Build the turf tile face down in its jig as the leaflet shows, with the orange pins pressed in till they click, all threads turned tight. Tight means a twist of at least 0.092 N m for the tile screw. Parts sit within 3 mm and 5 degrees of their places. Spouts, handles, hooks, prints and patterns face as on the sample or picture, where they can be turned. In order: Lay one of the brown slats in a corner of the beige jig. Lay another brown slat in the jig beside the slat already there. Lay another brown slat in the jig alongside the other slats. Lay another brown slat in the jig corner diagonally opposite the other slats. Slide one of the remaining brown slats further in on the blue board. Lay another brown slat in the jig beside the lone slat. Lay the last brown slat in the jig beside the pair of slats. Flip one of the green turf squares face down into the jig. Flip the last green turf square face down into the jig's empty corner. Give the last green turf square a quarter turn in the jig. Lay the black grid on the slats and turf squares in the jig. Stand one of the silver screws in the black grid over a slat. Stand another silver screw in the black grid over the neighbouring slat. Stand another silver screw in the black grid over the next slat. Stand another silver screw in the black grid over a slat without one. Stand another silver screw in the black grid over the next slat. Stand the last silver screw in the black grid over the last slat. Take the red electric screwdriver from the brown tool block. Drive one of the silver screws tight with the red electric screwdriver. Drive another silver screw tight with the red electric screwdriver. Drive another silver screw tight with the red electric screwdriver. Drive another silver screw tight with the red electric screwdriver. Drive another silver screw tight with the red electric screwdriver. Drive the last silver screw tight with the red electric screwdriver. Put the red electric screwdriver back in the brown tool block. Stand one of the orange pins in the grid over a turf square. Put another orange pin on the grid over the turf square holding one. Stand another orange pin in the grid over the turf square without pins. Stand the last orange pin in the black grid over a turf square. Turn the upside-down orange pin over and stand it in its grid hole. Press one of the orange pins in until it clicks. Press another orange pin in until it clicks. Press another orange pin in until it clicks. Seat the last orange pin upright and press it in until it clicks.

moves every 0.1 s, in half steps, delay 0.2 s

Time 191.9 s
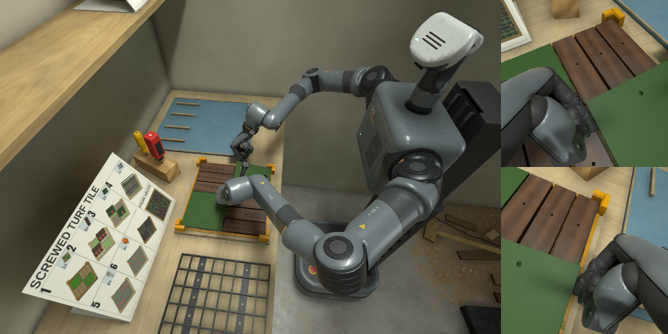C551 R495704424527591469409534523000t524544581i523545623m506544575r487540567e569655499 L488704382541584535591466476000t523456580i523460620m506456575r487460567e544624291

Ri500495498 L503504502
Ri500495498
Ri500495497 L502500504i500500499
Ri500495497 Li500501500
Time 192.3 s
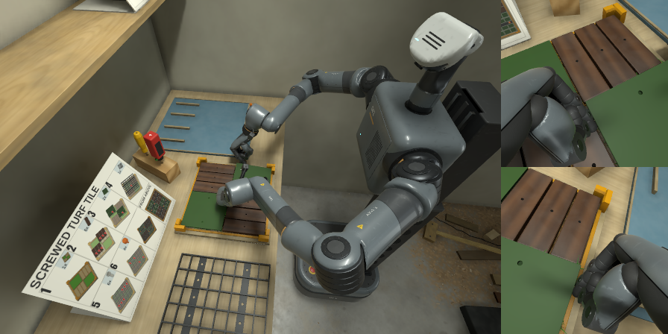C551 R494707424527591469409535523000t524544581i523543622m506544575r487540567e569656498 L487706382540585535591467476000t523456580i523460620m506456575r487460567e544625292

R504498498 L503500502
R503498502i500497499 L502498497
R503498506i500497499 L502498492i500500499
R501496510 L500498488i500501499
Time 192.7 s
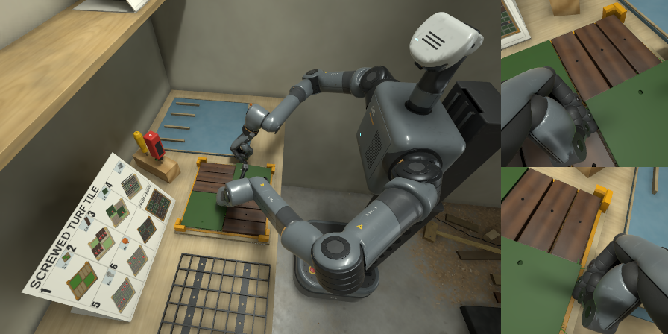C551 R495707424527591469409535523000t523544581i523540620m506544575r487540567e570656499 L487706382540585535591467476000t523456580i523460621m506456575r487460567e544625292

R503492511i500504502 L502494489i500499500
R508480507i501506503 L507480492i500495503
R514466504i500506503 L515466495i500494503
R522448501e504474516 L523448492
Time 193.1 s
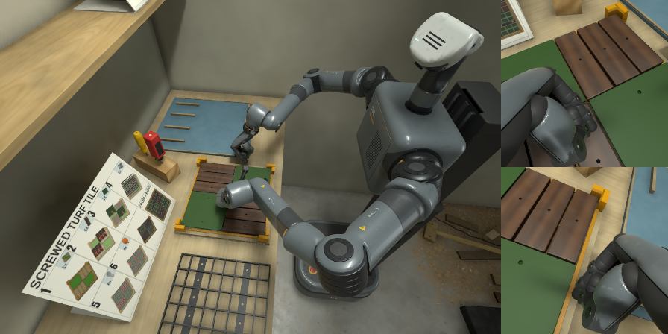C551 R495706426527591468409535523000t523544581i523540621m506544575r487540567e571655500 L488705380540585535591467476000t523456580i523459621m506456575r487460567e545624290

R525440501 L527440493
R522448501i500499500 L522448494
R515468502i500499500 L516466496
R506484501
